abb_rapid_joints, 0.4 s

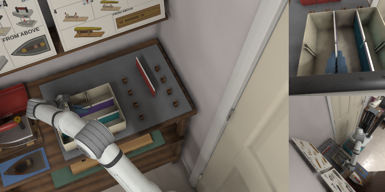R joints -27 40 87 -42 83 -45, 594 109 78, -1 -75 -66, -100 1 0, 2. Torso joints 348. Base. Camera -128 170 1505, 42 -19 -89, -41 -91 0
MoveAbsJ [-27.3,40.1,87.3,-42.0,83.2,-44.8], vmax, fine, tool0;
g_MoveTo 2.0;
Set_torso [348.3];
Set_base [0.0,0.0,0.0];

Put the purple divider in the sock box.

MoveAbsJ [-27.3,40.5,87.4,-42.1,82.9,-44.5], vmax, fine, tool0;
g_MoveTo 14.0;
Set_base [-0.1,0.0,0.0];
